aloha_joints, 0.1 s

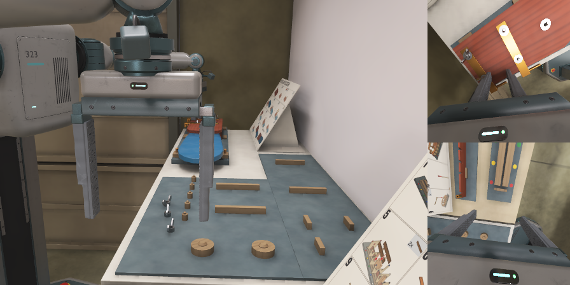R joints 100 55 -93 87 -85 96 -73, 641 -418 176, 0 0 -100, -96 -27 0, 128. L joints 93 111 -93 98 88 -89 -20, 268 763 77, 0 1 -100, -12 -99 -1, 43. Torso joints 642. Base. Camera 837 -776 360, -29 93 -24, 95 30 2
[1.615, 1.941, -1.631, 1.709, 1.543, -1.551, -0.353, 0.34, 1.751, 0.961, -1.620, 1.526, -1.475, 1.670, -1.281, 1.00, 0.642, 0.000, 0.000, 0.000]

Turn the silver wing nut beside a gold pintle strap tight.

[1.626, 1.988, -1.638, 1.686, 1.548, -1.555, -0.352, 0.34, 1.751, 0.961, -1.620, 1.528, -1.476, 1.669, -1.280, 1.00, 0.643, 0.000, 0.000, 0.000]
